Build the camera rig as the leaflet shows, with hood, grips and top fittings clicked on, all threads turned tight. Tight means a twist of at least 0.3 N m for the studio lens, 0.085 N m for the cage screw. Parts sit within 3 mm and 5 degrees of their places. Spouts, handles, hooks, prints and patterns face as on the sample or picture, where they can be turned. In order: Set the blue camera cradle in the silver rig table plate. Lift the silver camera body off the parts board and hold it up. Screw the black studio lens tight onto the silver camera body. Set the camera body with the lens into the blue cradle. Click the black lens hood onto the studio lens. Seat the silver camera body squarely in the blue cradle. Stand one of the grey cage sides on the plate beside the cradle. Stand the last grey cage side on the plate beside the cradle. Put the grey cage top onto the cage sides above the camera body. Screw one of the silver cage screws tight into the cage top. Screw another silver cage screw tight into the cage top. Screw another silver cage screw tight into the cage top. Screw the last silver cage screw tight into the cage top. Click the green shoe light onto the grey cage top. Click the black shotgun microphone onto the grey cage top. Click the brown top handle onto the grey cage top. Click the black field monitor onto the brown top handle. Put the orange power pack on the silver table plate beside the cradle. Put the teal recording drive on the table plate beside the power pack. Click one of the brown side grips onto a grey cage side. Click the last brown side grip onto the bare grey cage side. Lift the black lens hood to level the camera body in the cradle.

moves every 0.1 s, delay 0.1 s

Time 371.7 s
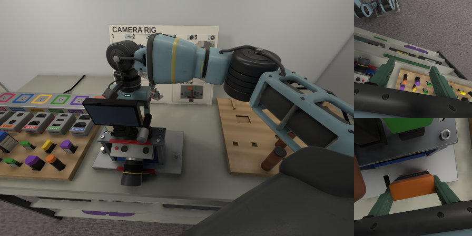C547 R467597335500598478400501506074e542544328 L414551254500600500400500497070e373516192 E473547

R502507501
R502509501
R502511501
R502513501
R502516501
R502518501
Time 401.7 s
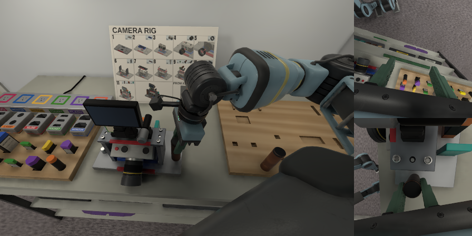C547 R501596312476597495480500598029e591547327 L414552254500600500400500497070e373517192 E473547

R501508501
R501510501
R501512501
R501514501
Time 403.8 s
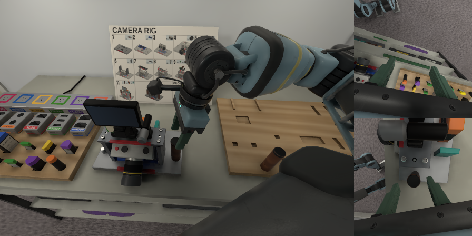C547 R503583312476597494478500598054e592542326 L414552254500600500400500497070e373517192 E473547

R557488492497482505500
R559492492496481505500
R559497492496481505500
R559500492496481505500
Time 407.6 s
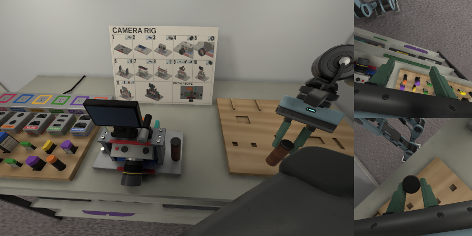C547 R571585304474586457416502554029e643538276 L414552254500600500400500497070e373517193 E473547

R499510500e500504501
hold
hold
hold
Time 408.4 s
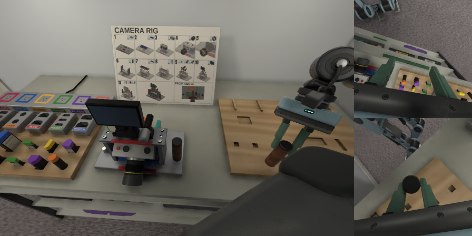C547 R571587304474586457416502554029e644539275 L414552254500600500400500497070e373517194 E473547

B513502553
B515503563
B516503569
B516504570
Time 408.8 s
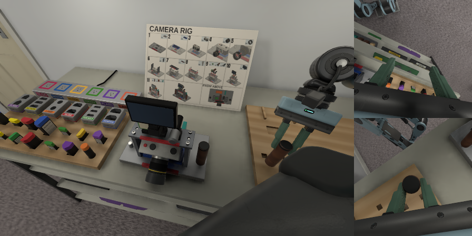C547 R571588304474586457416502554029e645539272 L414552254500600500400500497070e373517195 E473547

B515503567
B513503559
B511502548
B508502534
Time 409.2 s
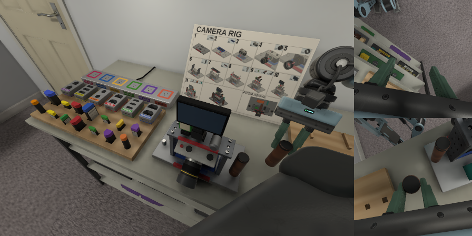C547 R571588304474586457416502554029e645539273 L414552254500600500400500497070e373517194 E473547

B504501518
hold
hold
hold
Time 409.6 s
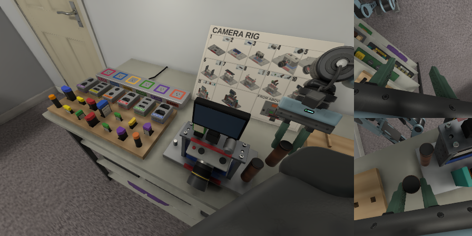C547 R571587304474586457416502554029e643539276 L414552254500600500400500497070e373517192 E473547

hold
hold
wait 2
E497498
E479488
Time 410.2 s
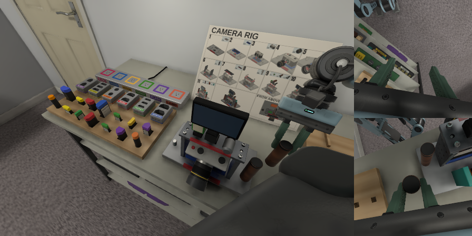C547 R571587304474586457416502554029e643539276 L414552254500600500400500497070e373517192 E473547

E449472
E416455
E396445
E395444
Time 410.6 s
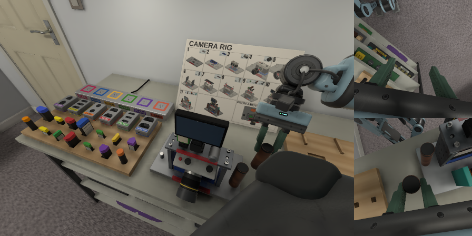C542 R558589314482586453408502539029e634541298 L412554238500600500402500480070e381519170 E464541

E415455
hold
hold
hold
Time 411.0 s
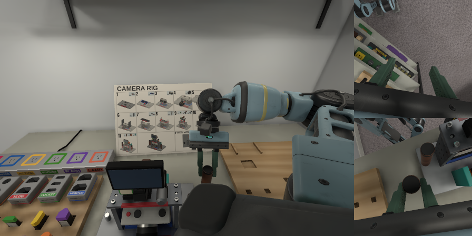C530 R522593327501586450400502501029e598545341 L416558201500600500417500444070e414523127 E441529

hold
hold
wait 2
R500488500
R500475500
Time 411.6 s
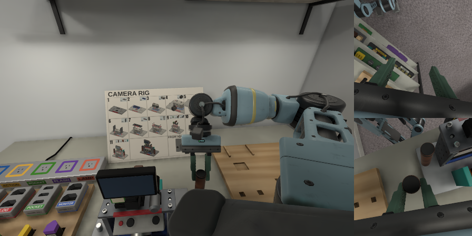C529 R519594327502586450400502498029e595545344 L417558199500600500419500442070e416523124 E440529

R498462499500499500500
R496453498500498500500
R489448497499496500500
R481447496499494500500
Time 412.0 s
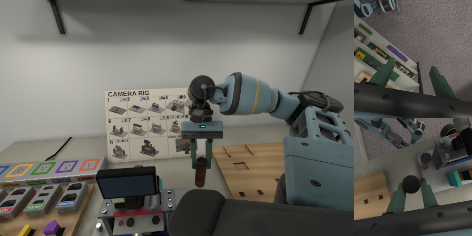C529 R518579327503587450400502497029e592545346 L417558199500600500419500442070e416523124 E440529

R468453494499490500500
R458463492499486500500
R450473490499483500500e423494523 Le500500500
R446479488500481501500e421490515
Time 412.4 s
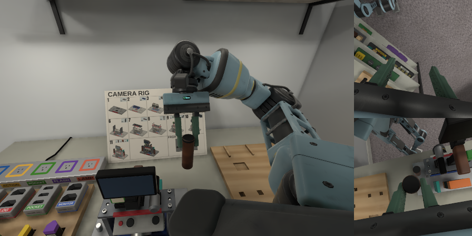C529 R506559325510586450401502483029e570545356 L417558199500600500419500442070e416523124 E440529

R445483487500480501500e426480505 Le500500500
R444486486500479501500e432469496
R444490485500477501500e435463488
R444495483500475501500e438463481
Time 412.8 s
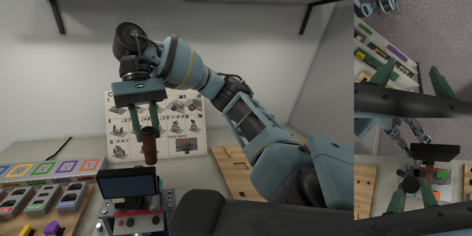C529 R482551319524586455411501455029e538536359 L417558199500600500419500442070e416523124 E440529

R445502481500472502500e437466474
R448511479500471502500e441471469
R456525480500473501500e450480469
R465537483500476502500e460489473
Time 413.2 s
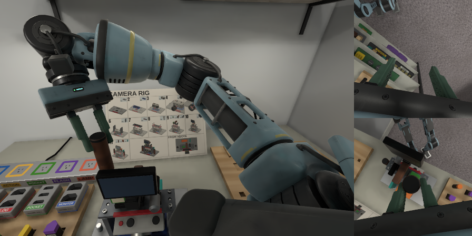C529 R459551311539586468435501424029e511522348 L417559199500600500419500442070e416523124 E440529

R477550489500484502500e473505485
R487557494500491501500e485520497
R494558498499496500500e491526503
R497554500499498500500e494525504
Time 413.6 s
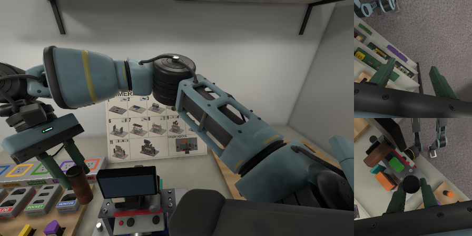C529 R449570306545587479457501410029e498523341 L417559199500600500419500442070e416523124 E440529

R499545500e497521504
R500537500e498517503
R500528500
R500519500
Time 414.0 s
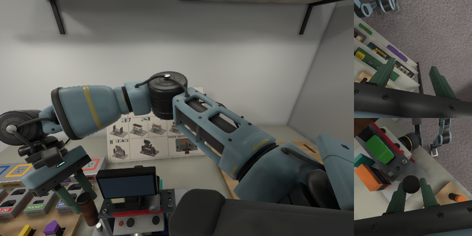C529 R448591306546586479459500409029e496533342 L417559199500600500419500442070e416523124 E440529

R500510500
hold
hold
hold
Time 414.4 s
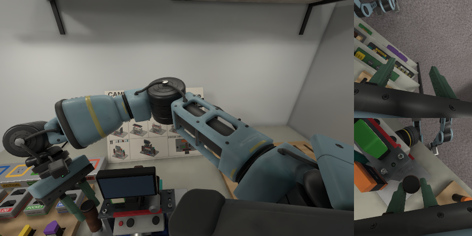C529 R448596306546586479459500409029e495536342 L417559199500600500419500442070e416523124 E440529

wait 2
R501499502
R503499504
hold
R501500501
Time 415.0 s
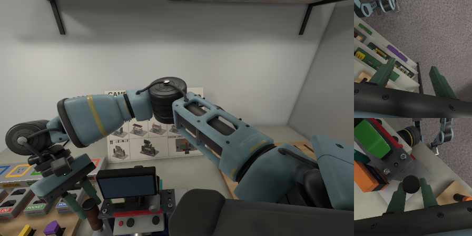C529 R449596307546586479459500409029e496536343 L417559199500600500419500442070e416523124 E440529

R500502500
R500504500
R500505500
R500505500
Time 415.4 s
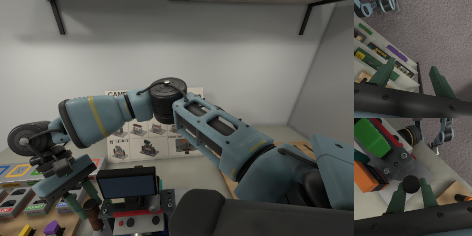C529 R449597307546586479459500409029e496536343 L417559199500600500419500442070e416523124 E440529

R500505500
R500505501501500500500
R500505501
R500505501
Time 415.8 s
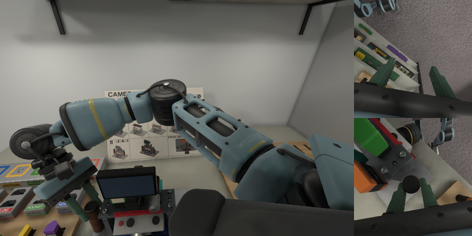C529 R449599307546586479459500409029e496537343 L417559199500600500419500442070e416523124 E440529

R500506501
R500506501
R500505501
R500505501
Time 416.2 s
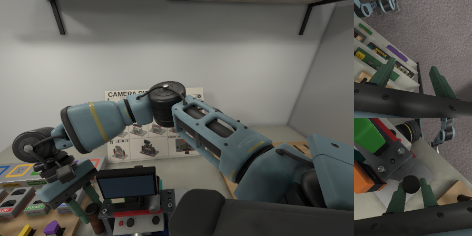C529 R449601307546586479459500409029e496538343 L417559199500600500419500442070e416523124 E440529

R500505501
R500506501
R500507502
R500509502
